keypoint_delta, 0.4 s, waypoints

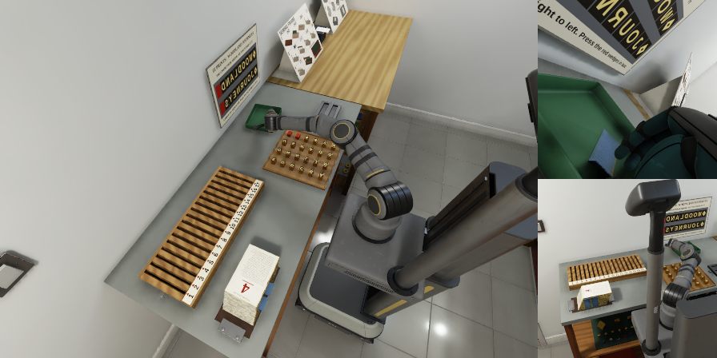R -21 846 971, 0 94 34, 2 -34 94, 19, tips 13 24 104, 18 56 105, 3 55 105. Base. Camera 887, -3 81 59, 100 4 0

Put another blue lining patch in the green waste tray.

R519430362455500469489513474t500500500i500500500m500500500 B500500500
